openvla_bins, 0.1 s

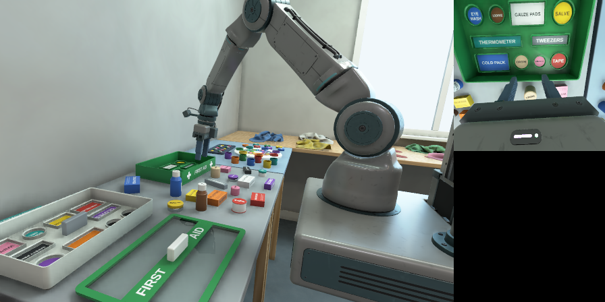R -97 16 975, -16 96 24, 31 -18 93, 52. Base. Camera 1097, 6 -98 -20

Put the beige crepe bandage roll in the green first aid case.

139 131 124 126 127 123 120 128 128 128
